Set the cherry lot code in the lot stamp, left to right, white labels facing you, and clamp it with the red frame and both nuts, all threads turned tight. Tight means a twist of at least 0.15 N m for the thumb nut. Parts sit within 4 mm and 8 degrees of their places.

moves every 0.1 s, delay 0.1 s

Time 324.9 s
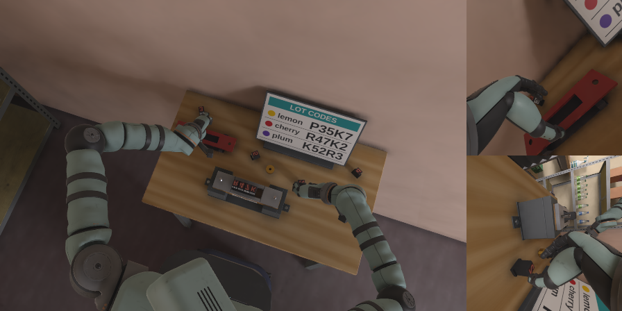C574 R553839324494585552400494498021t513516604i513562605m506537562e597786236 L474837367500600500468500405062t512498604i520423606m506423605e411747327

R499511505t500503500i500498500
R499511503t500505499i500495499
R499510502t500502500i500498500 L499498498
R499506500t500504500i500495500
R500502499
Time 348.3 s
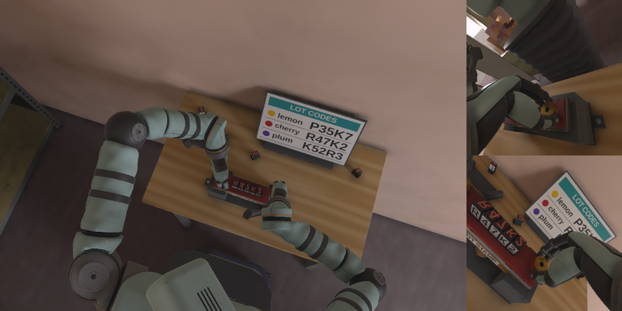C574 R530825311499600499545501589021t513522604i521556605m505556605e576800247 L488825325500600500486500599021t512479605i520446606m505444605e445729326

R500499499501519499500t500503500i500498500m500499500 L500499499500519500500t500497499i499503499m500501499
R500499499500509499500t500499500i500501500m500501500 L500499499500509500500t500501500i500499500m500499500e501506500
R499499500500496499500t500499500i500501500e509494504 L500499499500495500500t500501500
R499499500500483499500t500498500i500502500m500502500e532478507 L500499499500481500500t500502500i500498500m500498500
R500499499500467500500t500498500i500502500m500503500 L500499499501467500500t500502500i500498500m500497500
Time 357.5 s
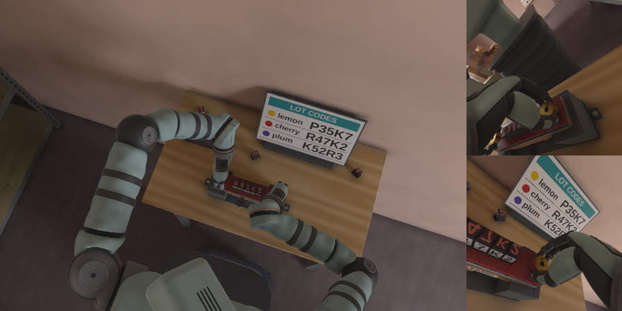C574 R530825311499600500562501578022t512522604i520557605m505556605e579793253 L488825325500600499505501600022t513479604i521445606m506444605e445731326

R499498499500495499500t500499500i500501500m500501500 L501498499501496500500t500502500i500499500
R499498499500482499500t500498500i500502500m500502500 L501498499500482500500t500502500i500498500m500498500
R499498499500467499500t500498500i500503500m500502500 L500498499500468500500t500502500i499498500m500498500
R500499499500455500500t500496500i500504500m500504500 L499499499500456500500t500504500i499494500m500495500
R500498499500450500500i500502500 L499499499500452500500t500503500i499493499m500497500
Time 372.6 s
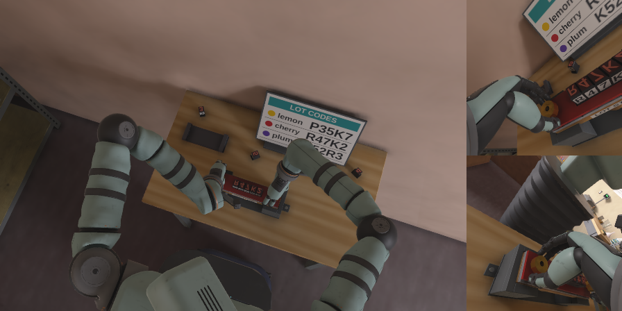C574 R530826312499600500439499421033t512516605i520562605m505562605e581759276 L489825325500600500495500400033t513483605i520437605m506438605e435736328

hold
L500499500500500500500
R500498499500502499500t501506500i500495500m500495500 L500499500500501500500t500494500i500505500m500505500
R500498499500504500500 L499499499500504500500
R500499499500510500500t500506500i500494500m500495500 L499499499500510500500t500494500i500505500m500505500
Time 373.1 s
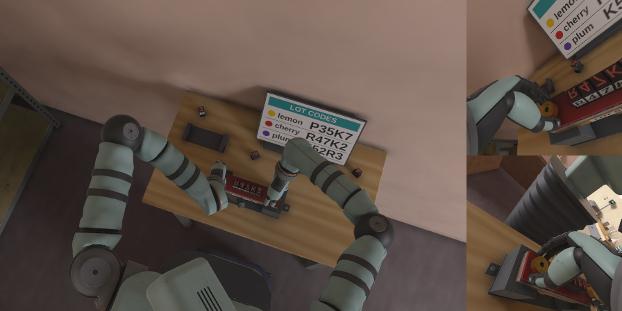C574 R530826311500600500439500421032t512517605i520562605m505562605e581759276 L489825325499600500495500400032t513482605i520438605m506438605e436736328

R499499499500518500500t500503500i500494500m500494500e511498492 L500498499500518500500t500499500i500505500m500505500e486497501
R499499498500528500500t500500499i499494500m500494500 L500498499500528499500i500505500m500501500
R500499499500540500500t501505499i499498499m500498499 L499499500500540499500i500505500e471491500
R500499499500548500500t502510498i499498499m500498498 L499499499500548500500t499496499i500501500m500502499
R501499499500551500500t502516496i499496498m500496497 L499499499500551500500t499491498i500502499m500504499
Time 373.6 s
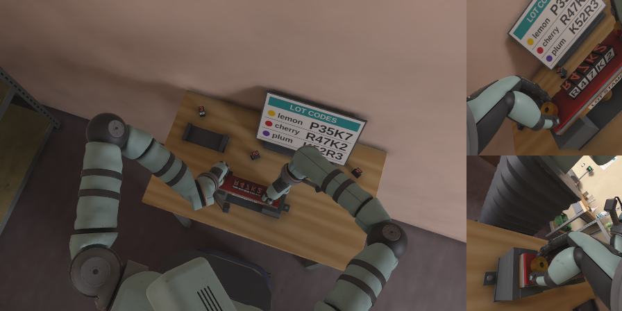C574 R530826312500600500407500464023t512520604i520556606m505556606e592758266 L489825326500600500445500417024t514480605i520445606m506443606e423732329

R501499499500550500500t502514497e515496484 L499499500500550500500t500486496i499505498m500506498e484482497
R500499499500548500500i499493498m500494498e516481485 L499498500500548500500t500485496i499506498m499507498
R500499498501545501500 L499498500499545500500
R499498498501542501500e509499487 L500498501499543500500
R498498498500541501500e507531478 L500498501500542500500
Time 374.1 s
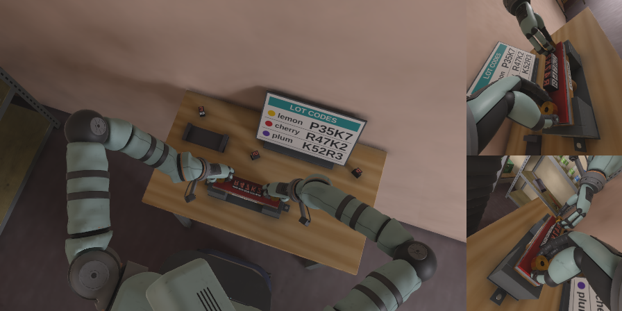C574 R530826312501600500410501544022t512522604i520557605m505557605e600751259 L489826325500600500401500484021t514478605i520445605m505444605e419725327

R499499499500544500500 L500498500500544500500m500506498
R500499499501548500500 L500498500500547500500
R500498500501551500500 L500498501500550500500
R500498500501552500500 L500498501500551501500
R500498500501552499500 L501498500500551501500
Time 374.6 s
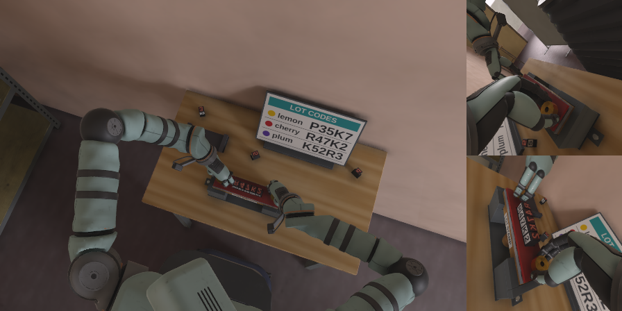C574 R530826311499600499475501597022t512522604i520556605m505557605e599769251 L488826325500600500424500565021t514478605i520445605m505444605e429725328

R500498500500552499500 L501498500500551500500
R499498500500545499500 L501498500500544500500
R499498499500534498500 L501498500500534501500t498488497
R499498499500522498500t501506498i500497499m500497499 L501498499500522501500t499494499i500503499m500503499
R499498499500513499500t500499500i500501500m500501500 L501498499501513500500t500501500i500501500m500501500
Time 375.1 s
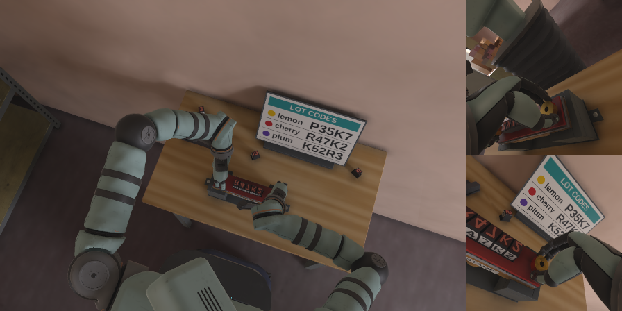C574 R530826311499600500557501582022t512522605i520556605m505556605e583788256 L488826325500600500499500600021t514478605i520444605m505443606e446730326

R499498499500501499500 L501498499501500500500i500499500m500499500
R499498499500487499500t500499500i500502500m500502500 L501498499500487500500t500502500i500498500m500498500e486504504
R499498499500472500500t500498500i500502500m500502500e527475498 L500498499500472500500t500502500i500498500m500498500
R499498499500458500500t500497500i500503500m500503500 L499499499500457500500t500503500i500497500m500497500
R500498499501450500500t500496500i500503500m500504500 L499498499500449499500t499504500i500495500m500496500
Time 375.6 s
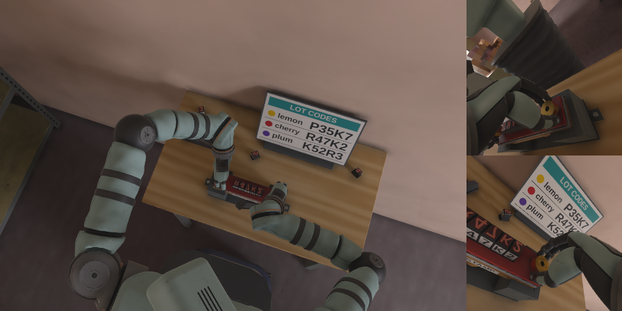C574 R530826311499600500547500588026t512520605i520559605m505559605e585786256 L489825325499600500488500599026t514480605i520442606m505441606e443731327

R500498499501448500500m500502500 L499499499500447499500t499503500
R500498499500448500500e527460492 L499499499500447500500i500498500
R500498499500447500500t501499500 L499499499500447500500
R500498499500450501500 L500498499500450499500
R500498499500455501500e502458517 L500498500500454499500
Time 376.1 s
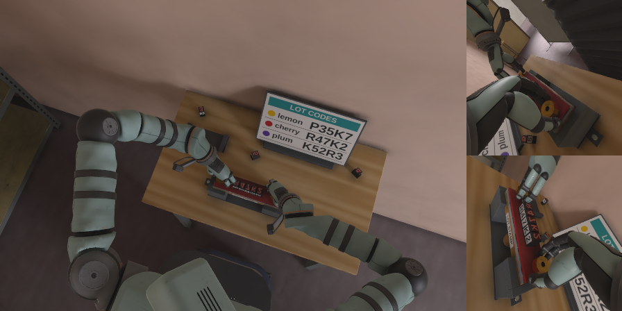C574 R530826311501600500454501589033t512516604i521562605m506562605e601765251 L489826325499600500410499545033t513484605i520438606m505437606e424726328

R501498500500458501500 L499499500500457500500
R502498502500459500500e493485516 L498499500501458500500
R500497502500459500500 L499499499501458500500
R498497499500456501500 L500499499501455500500
R498498499500451501500 L500499499501451500500
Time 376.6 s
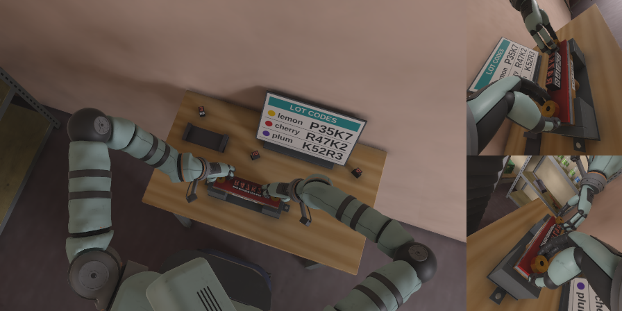C574 R530826312501600500404501528033t513516604i521562605m506562605e599753259 L489825326500600499407500463033t513484605i520438606m505437606e421724327

R499498499500448500500 L500499499501449500500e521520503
R499498499500448500500 L500499500501448500500e531515502
R499499499500452500500 L500498500501451500500
R499499499500459499500t500501500i499499500m500499500 L500498499501458500500t499498500i500502500m500502500e534508497
R499498499500474498500t500505500i499495500m500495500 L501498498501474501500t499494500i500506500m500506500
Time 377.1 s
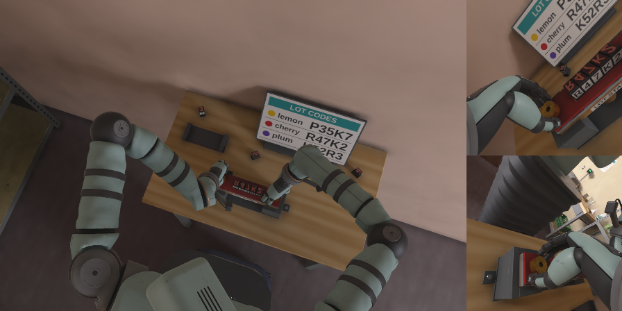C574 R530825312498600500421499439033t513516604i521562605m505562605e586759272 L488825326500600499477499403033t513484605i520438606m505437606e432733329

R500498498500493499500 L501498499501493501500
R500499498500508499500t500505500i500495500m500495500 L501499500501508500500t500494500i500506500m500506500
R500499499500519499500t500499500i500495500m500495500 L500499500500520500500t500499499i500506499m500506499
R499499499500531500500t500499500i500495500m500497500 L499499500500532500500i500506499m500507499
R499499499500543500500t501504499i500499499m500499499e527498476 L499499500500544500500t500494499i499502500m500502499e467492500
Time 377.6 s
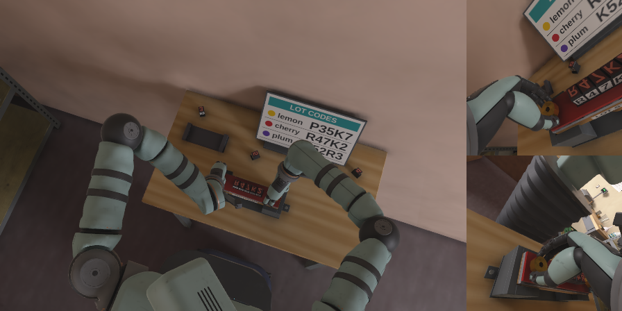C574 R530825311500600500422500437024t512519605i520556606m506556606e587759271 L489825326499600500478500402023t513481605i521445606m505445606e431733329

R500499499500549500500t501510498i500499499m500498498 L500499499500550499500t500488498i499503499m500503498
R501499499500551500500t502515497i499497499m500496498 L500498499500552499500t501483496i499505498m500504498e473484498
R500498499500550500500i499495499m500494498 L499498499500551500500i499506498m500505498
R500499499500547500500 L499498499500549500500
R500499499500544501500i499494498m499493498 L499498500500546500500t501487497m500506498
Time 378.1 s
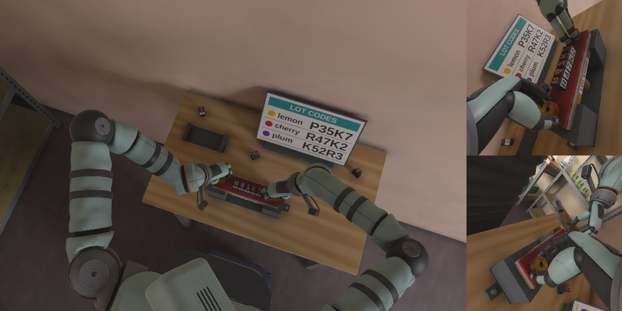C574 R530826311501600500403501524022t513522604i520556605m506557605e599753259 L489826325499600500409500458021t513479604i521445605m505445606e420726328

R498498498500542501500t501511497e509507486 L499498500499544500500
R498498497500541501500e507534478 L500498500499543500500
R500499499501544500500 L500498500500546500500
R500498499501549500500 L500498499500550500500
R500498499501551500500 L499498500500552500500
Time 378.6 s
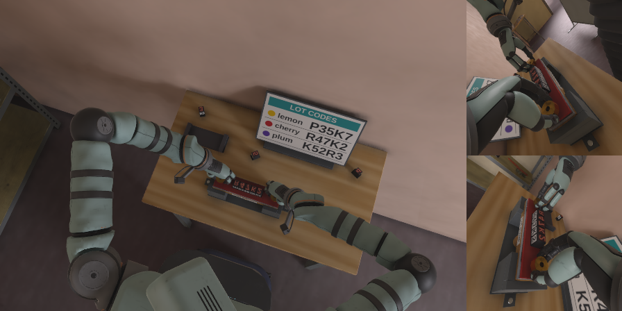C574 R530826311500600499452501587022t512522604i520556605m505556605e601766251 L489826326500600500409500542021t513479605i521445606m505445606e426725328

R499498500501552499500 L499498500500553500500
R499498500500552499500 L499498500500553501500
R500498499500551499500 L499498500500551501500
R500498498500542499500 L500498500500543500500
R499498499500531499500t500510498i500495499m500495498 L500498500501532500500t500490497
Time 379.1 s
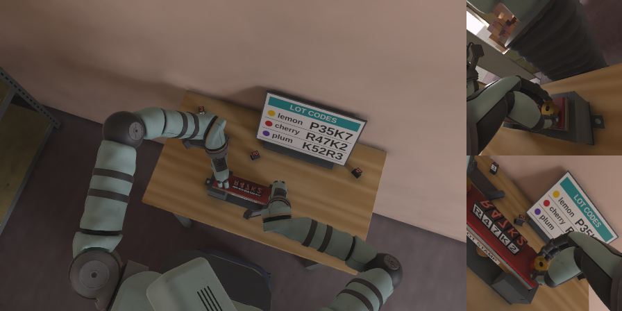C574 R530826311499600500544501590022t513521604i520556605m505556605e585785256 L489826326500600499483501599021t513478605i521444606m505444606e443731327

R499498499500520499500t500504499i500498499m500498499 L500498499501521500500t500496499i499503499m500503499
R499498499500511499500t500499500i500501500m500501500 L499498500500511500500t500501500i500499500m500499500
R499498499500498499500t500499500m500501500 L499498500500498500500t500501500
R499498499500484499500t500499500i499502500m500502500 L499498500501485501500t500502500i500499500m500498500
R500498499500469500500t500498500i500503500m500502500 L499499499501469500500t500503500i500498500m500498500
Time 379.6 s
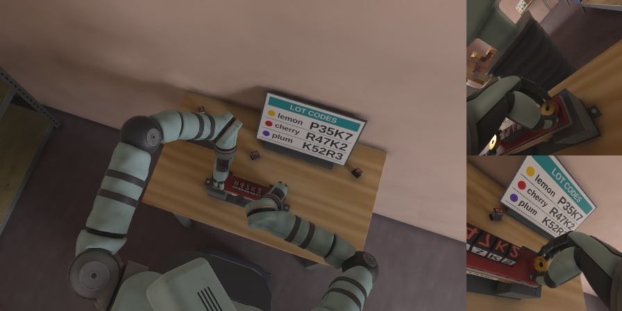C574 R530825311499600500563500578025t513520604i520557605m505557605e580790257 L489825326500600499507501600024t513479605i521442606m505442606e447731326

R500499499500455500500t500497500i500504500m500504500e539463490 L500499499500455500500t500505500i500495500m500496500
R499499499501448500500t500497500i500502500 L500498499500448500500t500504500i499495499m500495499
R499498499501446501500i500502500m500503500 L499498499500447499500t500502500m500497499
R500498498500446501500t500499500 L499499498500447499500i499499500
R500498498500446501500 L499499498500447499500
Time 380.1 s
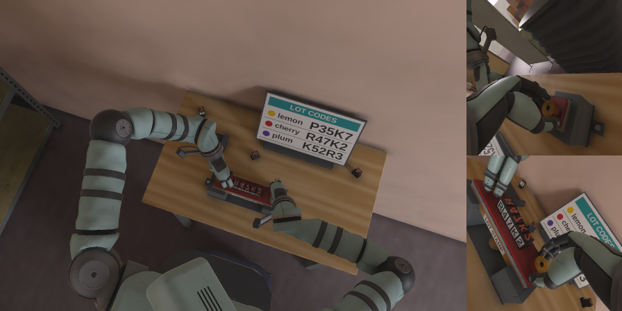C574 R530826311500600500487500599031t513517604i520561605m505561605e597773251 L489825326499600500432499574034t513484605i520437605m505437605e429727328

R500498499500450501500 L499498499500451499500i500501500
R500498500500456501500e500456521 L499498500500456500500
R501498501500459501500 L499499500500458500500
R501498502500458500500e492492515 L499499500501458500500
R499497501500456500500 L500499499501457500500
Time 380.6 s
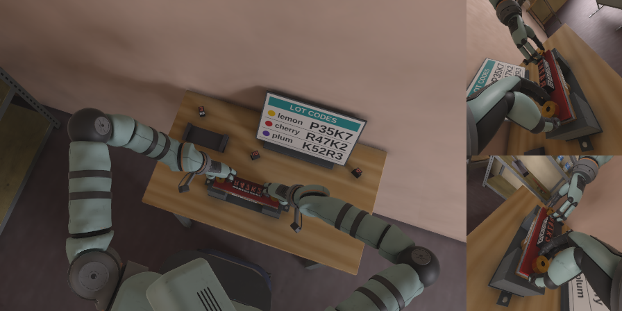C574 R530826311501600500414501551033t513516604i520562605m505562605e601752257 L489825326500600499400499492033t513484605i520438605m505438605e421723327

R498497499500453501500 L500499498501454500500
R499498499500449501500e488511511 L500499499501450500500e512519503
R499498499500447501500 L499499500501447500500
R498499500500447500500 L500499499501448500500e533517501
R499498500500452499500 L500498499501453500500
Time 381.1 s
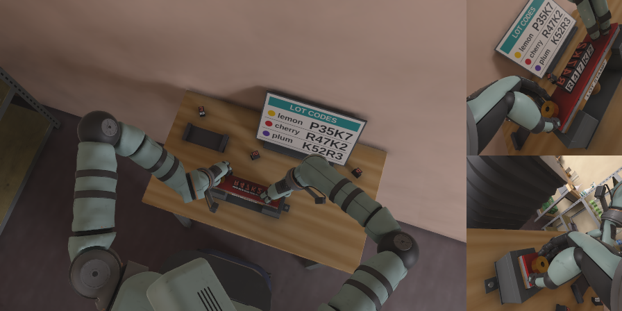C574 R530826311499600501411499454033t513516604i520562605m505562605e588759270 L488826326500600499455499411033t513484605i520438605m505438605e429733329

R499499499500460499500 L501499499501460500500
R499499498500475499500 L501499498501475500500
L501498499501491500500
R500499499500498499500
hold
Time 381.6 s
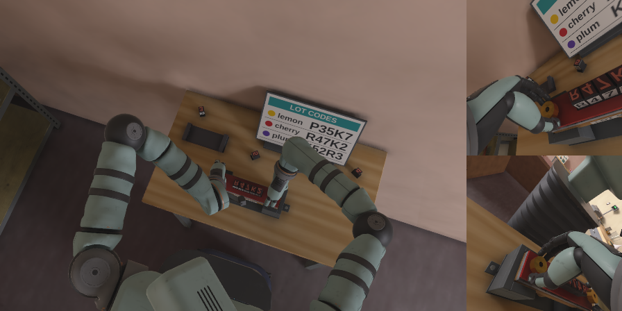C574 R530825311499600500444499417033t513516604i520562605m505562605e580759276 L488826326500600500502500400033t513484605i520438605m505438605e438735328

hold
hold
hold
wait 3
R500499499501503500500t500505500i500497500m500495500 L499498499500503500500t500495500i500504500m500504500
R500499499501507500500i500496500 L499499499500507500500m500505500
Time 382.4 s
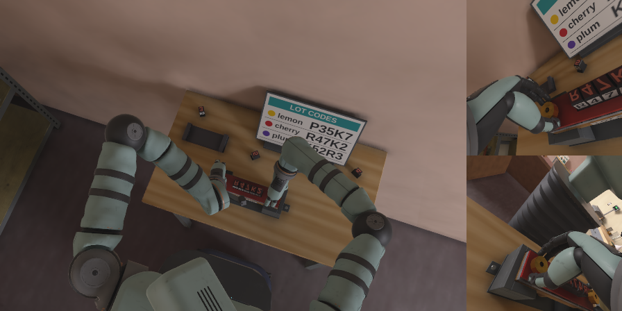C574 R530826312499600500444499417033t513516604i520562605m505562605e579759277 L489826326500600500502500400033t513484605i520438605m505438605e438735328

R500498498500515500500t500505500m500495500 L500499499500515500500t500495500i500504500e491497501
R500498499500524500500t500504500i500496500m500494500 L500499499500524500500t500501500i500504500m500505500
R500499499500536500500t500499500i500496500m500499499e522499482 L499498499500536500500i500504500m500505500
R499499499500547500500t500499500i500496500m500499499 L499499500500546500500i500504500m500505500
R500499500500552500500t500504499i500501500m500497499 L499499499500551500500i500504500m500499500e468486499
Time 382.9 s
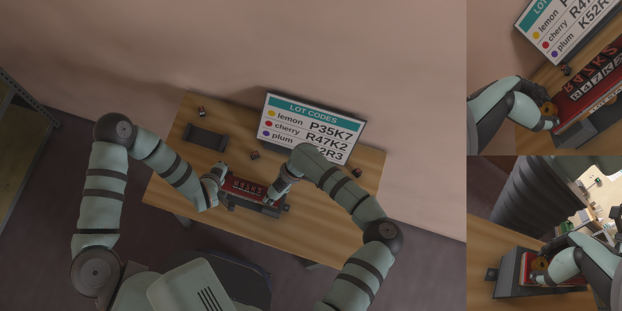C574 R530826311500600500417500444024t513521605i520557605m505558606e587759271 L489826326500600500464500407025t513482605i520444605m505444605e430733329

R500499499500552501500t501509498i500498499m500494498 L499498499500553499500t500494499i500501500m500501499e478480497
R501499499500551501500t501513497i499496499m500492498 L500498499500552499500t500489498i499502499m500503498
R501499499500550500500i499494499 L500498499500550500500t500486497i499504498m500506498
R499499498500546500500e510486492 L499500499499547500500i499506498
R498498498500541501500i499494498e509516483 L499499500499543500500m500506498
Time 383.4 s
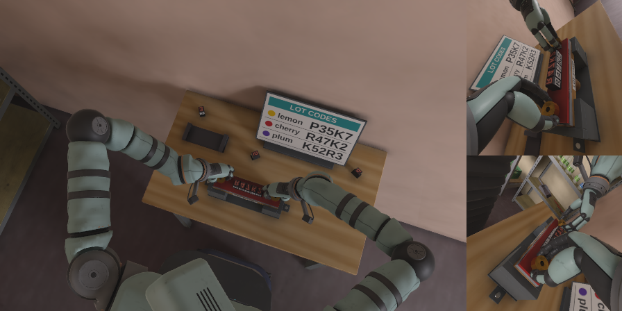C574 R530826311501600500407501537021t513523604i520557605m505557605e599752259 L489826326500600501403500476022t513480604i520445605m505445605e420725327

R499498498500541501500e506541476 L499498500500542500500i499507498
R500498499501547500500 L500498499500546500500
R500498500501552500500 L499499499500550501500
R500498500501553500500 L499499500500552501500
R500498500501553499500 L499499500500552500500
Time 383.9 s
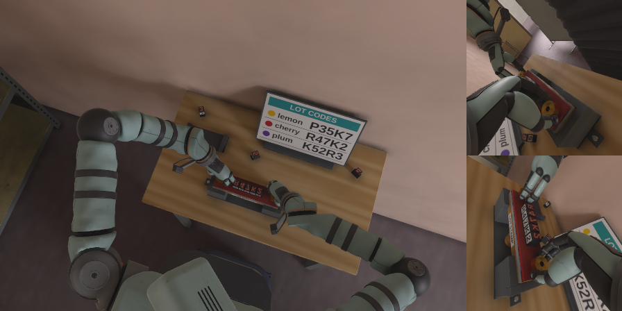C574 R530826311499600499468501595021t513523604i520556605m505556606e600768251 L489826325500600500419500559021t513479604i520445605m505445605e427726328

R500498500500552499500 L499499500500552500500
R500498500500548499500 L499498500500548501500
R500497499500538498500 L500498500500537501500
R500497499500527498500t499507498i499497499m500496498e474519507 L500499500500526500500t501494499i500504499m500505499
R499498499501516499500t500501500i500499500m500499500 L500499500501516500500t501499500i500501500m500501500
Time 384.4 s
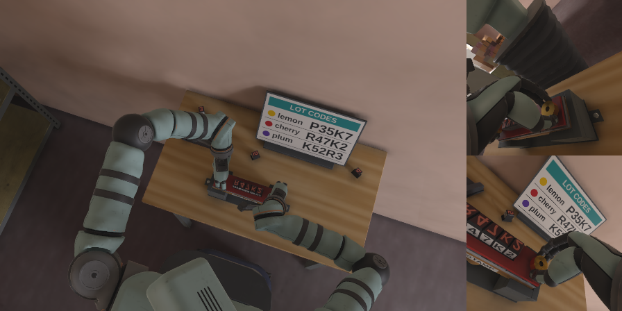C574 R530826311499600500554501584021t514522604i520556605m505556605e583788255 L488826326500600499496501600021t512478604i520444605m505445605e444731327

R499498499501504499500t500499500i500501500m500501500 L500498500501505500500t500501500i500499500m500499500
R500498499500491500500t500499500i500502500m500502500 L500498500500491500500t500502500i500499500
R500498499500477500500t500499500i500503500m500503500 L500499499500476500500t500502500i500498500m500499500
R499498499500462500500t499498500i500503500m500503500 L499499499501461500500t500503500i500498500m500498500
R499498499500452500500t499496500i500503500m500504500 L499499499501451500500t500503500i499497500m500497500
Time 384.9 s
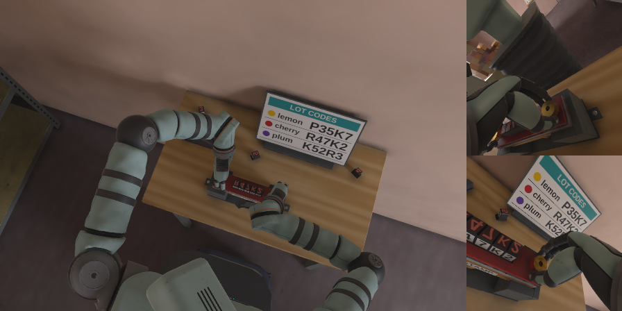C574 R530826311500600500545500589026t514520605i520559605m505558606e588783255 L489826326500600500486500599026t512480604i520441605m505442606e440730327

R500498499500447500500i500501500m500504500 L499499499500447499500
R500498499500446500500t499498500i500501500e530459490 L499498498500446499500e467489501
R499498499500447501500m500501500 L499498498500446499500i500499500m500498500
R499498499500449501500 L500498499500448499500
R500498499501452501500e506458513 L500498500500452500500
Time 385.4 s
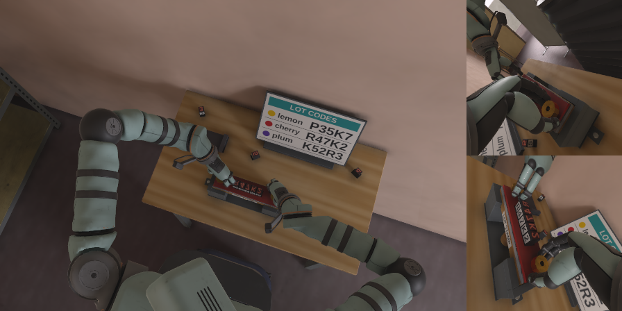C574 R530826311501600499460501592033t513516605i520561605m505563606e600767251 L489826326500600500414499550031t512483604i519439605m505439606e425725328

R500498500500456501500 L499499499500456500500
R501497502500459501500 L499499499500458499500
R500497502501459501500 L499499499501458499500
R499497500500457501500 L499499499501457500500
R499497498500452501500 L499499499501453500500e509516502
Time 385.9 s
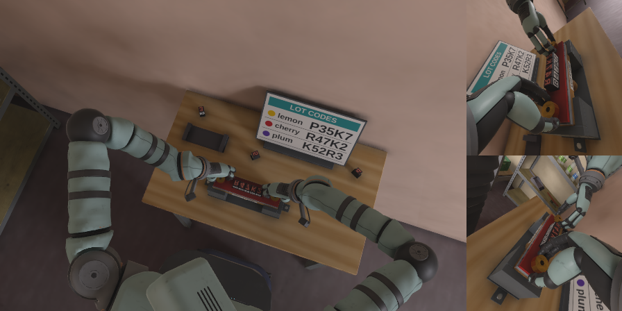C574 R530826312501600500403501524033t513516605i520561605m505562606e598754260 L489826326500600500409500459032t512483604i520438605m505438606e420727328

R499498498500449501500 L500499500501449500500
R499499499500448500500 L500499500501447500500e530518502
R499498500500450500500 L500498499501450500500
R499498500500456499500 L500498499501456500500e535509498
R499499499501468499500t500505500i500496501m500495500 L500499498501468501500t501496500i500505500m500505500
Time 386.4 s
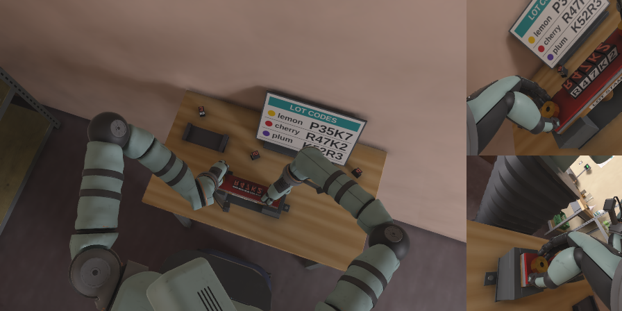C574 R530826311499600500419499442033t513516605i520561605m505562606e587758271 L488826326500600499472499404032t512483604i520438605m505438606e430734329

R499499498500487499500t500506500m500494500 L501498499501487501500t501495500m500506500
R500498498500505499500i500495500m500494500 L501498499501505500500i500505500
R500498499500517499500t500505500i500493500m500494500 L500498499500517500500t500496500i500505500m500506500
R499499499500527499500t500499500i500493500m500499500 L500499499500528500500t500501500i500505500m500501500
R499499499500539500500t500502500i499499500m500497499 L500499500500540500500t500498500i500502500m500502499e468493502
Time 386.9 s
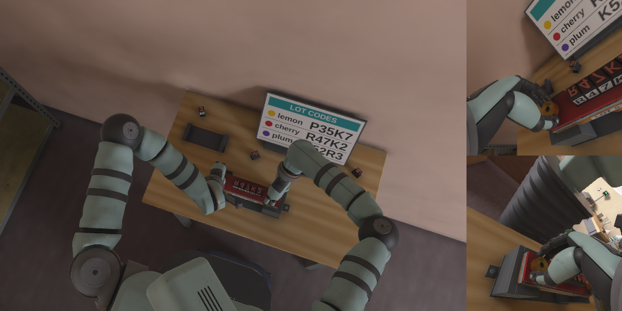C574 R530826311500600500429500430023t513521605i520556606m505557606e584759274 L488826325500600500487500401024t513480604i520443606m505443606e434735328

R500499499500548500500t500507498i499498499m500496498e529497473 L500499500500549500500t500492498i500503499m500504498e468487499
R501499499500551500500t501513497i499497498m500494498 L500499499500552500500t501486496i499504498m500506497
R501499500500551501500t502515496i499494498m500493497 L499498499500551499500t501487497m500505498e480483496
R500499500501548500500t502513496 L499498499499549499500t501487497i499506498m500506498
R500499499501545500500t501512497 L499498500499546500500
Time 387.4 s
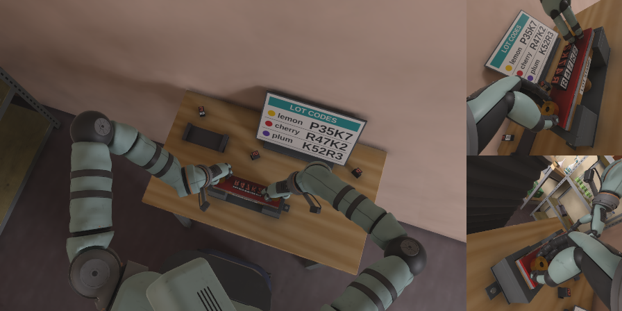C574 R530826311501600500402501518021t513522604i521556606m506556606e599753259 L489826325500600500411500455022t513478604i520444605m505444605e419727328

R499499498500543501500e509498488 L499498500500544500500t500488497m500507498
R499498498500541501500i499493498e508527479 L500498500500543500500i499507498
R500498498500543501500 L500498500500544500500
R500498499501548500500e495543484 L500498499500548501500
R500498500501551500500 L499498499500551501500
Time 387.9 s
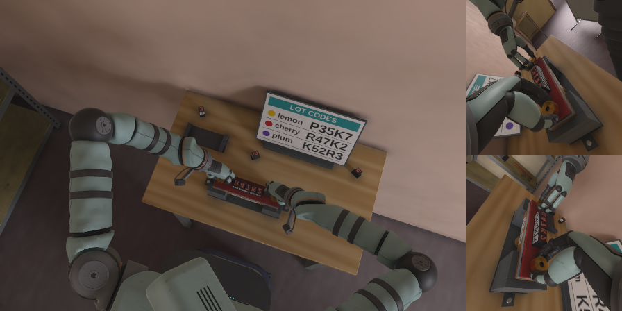C574 R530826311500600499439501579021t513522604i521555605m506556605e602760252 L489826326500600500404500529021t513478604i520444605m505444606e423724327

R500498500501552500500 L499498500499552500500
R500498500500552499500 L499498500499551500500
R500498499500552499500 L499498499500551501500
R499498499500546499500e465533514 L499498499501546501500
R499498499501535499500t500510497i498494498m499495498 L500498499500535500500
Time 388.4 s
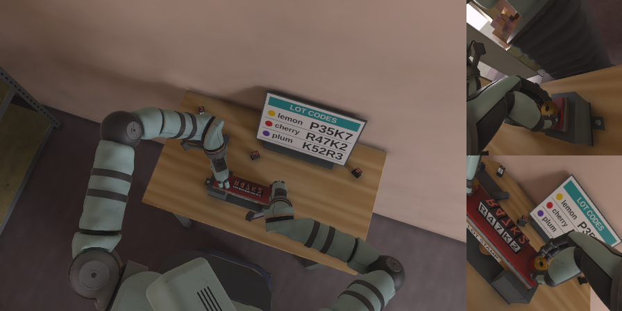C574 R530826311498600499531501595021t513522604i521556605m506556605e590782254 L488826326500600500471500596021t513478604i520444605m505444606e439730327

R500498499501522499500t500508498i498495499m499496499 L500498499500522500500
R500497499500510499500t501509498
Rt502511498m500495499 L499498499500502501500
R500498499t502512497i499494498
Rt503513497m500494498
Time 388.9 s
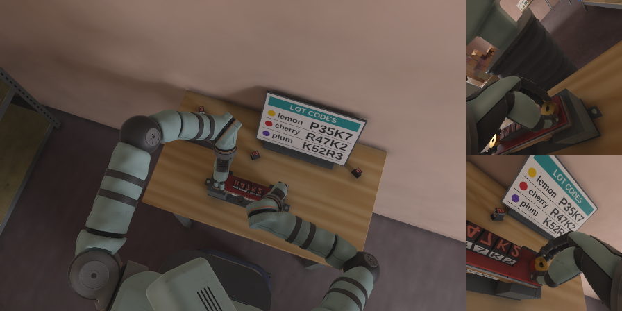C574 R530826311499600500563500578021t512521604i520555605m505556606e580790256 L489826325500600500507500600021t513478604i520444605m505444606e448731326

R500498499500499499500t501507499i499497499m500497499 L499498499501498500500t500494499i500504499m500504499
R500498499500497499500t500499500i500501500m499500500 L499498499501497500500t500501500i500501500m500501500
R500498499500496500500m500501500 L499498499500496500500i500499500m500499500
R500498499500494500500t500498500i500502500m500502500 L499498499500494500500t500502500i500498500m500498500
R500498499500490500500t500498500i500502500m500503500 L499499499500490500500t500502500i500498500m500498500
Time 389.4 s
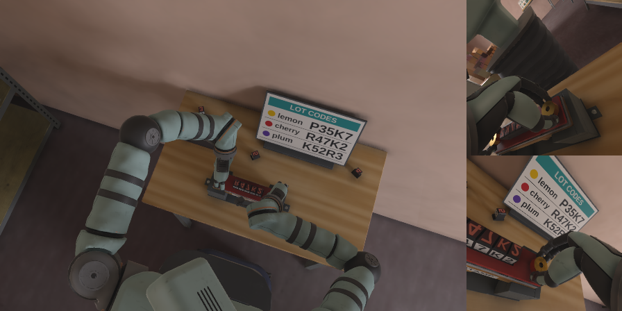C574 R530826311500600500560500580024t512520605i521556605m505557606e581789256 L489826325499600500504500600024t513479604i520443605m505443606e447731326

R500498499500485500500t500497500i500503500m500503500 L499499499500484499500t500503500i500497500m500497500
R500499499500475500500t500496500i500506500m500505500e524478495 L499499499500474499500i500496500m500496500
R499499499500461500500t501498500i500505500 L499498499500462500500t500502500i500497500m500496499
R499498499501456500500i499503500 L500498499500457500500
R500498499501460501500 L500499499500460499500t500501500m501499499
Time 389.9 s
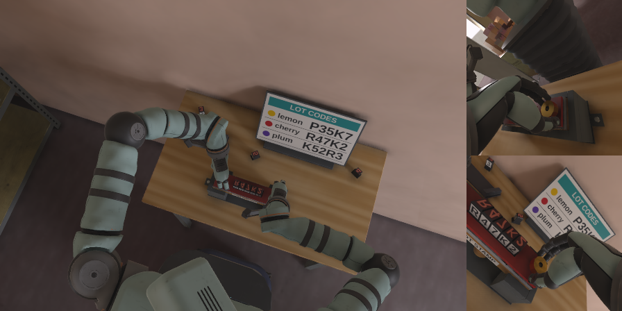C574 R530826311500600500523500597033t512516605i521562605m505562606e591780254 L488826326499600500463500593031t513482604i520439605m505438606e437729328

R500498499500473501500t500507500i500495500m500494499 L499498498500473499500t500495500i500506500m501505500
R500498499500490501500i500495500 L499498499500491500500
R500499499500501500500i500495500 L500499500500501500500
R500499499500503500500t500501500i500495500m500495500 L500499499500503500500t500499500i500501500m500505500
R499499500500503500500i500495500m501500500 L499499499500503500500t500501500m500505500
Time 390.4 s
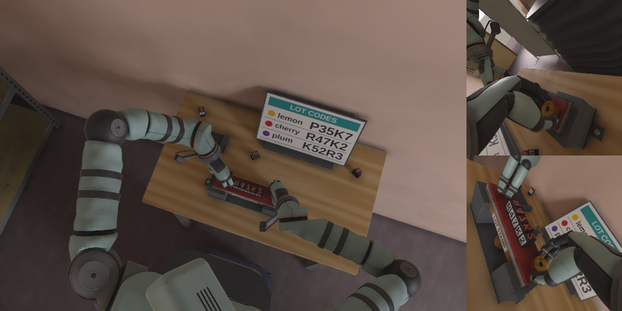C574 R530826311500600501484499599024t512521605i520558605m505558605e598772250 L489826325500600500430500572025t513479604i521442606m506442605e429727328

Rt501507498i500498499m500498499 L499499499500503500500i499502500m500501500
R500499499500506500500t502518495i499494498m500494497 L499499499500506500500t500490498i499507499m500504498
R500499499500513501500t503526491i498490497m499490496e494506504 L499499500500513500500t501480495i498511497m499509496
R499498499500522500500t503526490i498488496m499489495 L499499500500522500500t502478493i498512496m499510495
R499498499500531500500t503525491i498487496m500488496 L499499499500530500500t501478493i498513496m499511496
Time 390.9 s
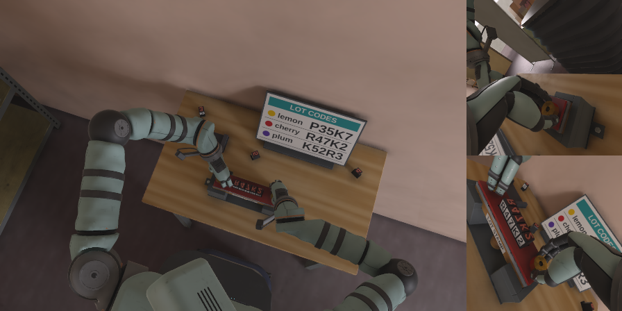C574 R530826311499600500496500600021t512523604i520557605m505556605e596774251 L489826326500600500440500580021t513478604i520444606m505444605e431728328

R500498500500531500500 L500499499500531500500m500511496
R500498500500525499500t505524491 L500498499500526500500t500478492i499514496
R500498499500517499500m499488495e487510507 L499498499500516500500t500477491m500512495
Rt508525490 L499499499500507500500t499476491i498515495
hold
